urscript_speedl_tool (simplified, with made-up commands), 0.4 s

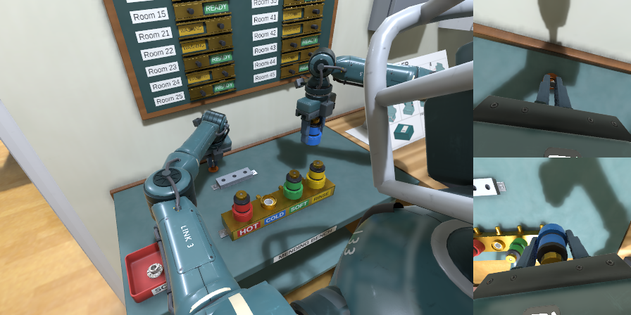R 199 395 634, -1 100 -1, 81 2 59, 53. L -120 520 690, -16 93 34, 90 0 44, 10. Base. Camera 552, -4 59 81, 100 7 0

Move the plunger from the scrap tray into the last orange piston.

right: speedl(in_tool([0.000, 0.000, 0.000, 0.00, 0.00, 0.00]), a=5)
right: rq_move(150)
left: speedl(in_tool([0.000, 0.000, 0.000, 0.00, 0.00, 0.00]), a=5)
left: rq_move(192)
set_base([0.000, 0.000, 0.000])
